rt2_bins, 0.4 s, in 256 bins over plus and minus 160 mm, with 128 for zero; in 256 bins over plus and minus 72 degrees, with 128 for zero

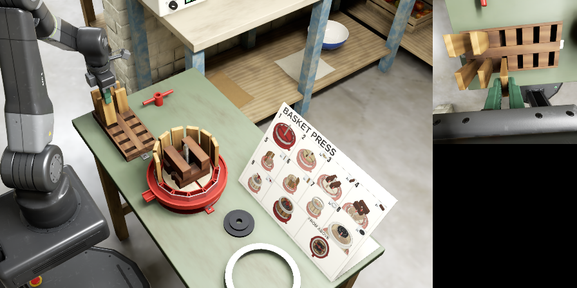R 366 252 159, 0 0 -100, -1 -100 0, 11. Base. Camera -5 -865 1210, 39 54 -75, 82 -58 1

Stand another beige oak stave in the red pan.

0 137 105 197 128 128 133 255 128 128 128
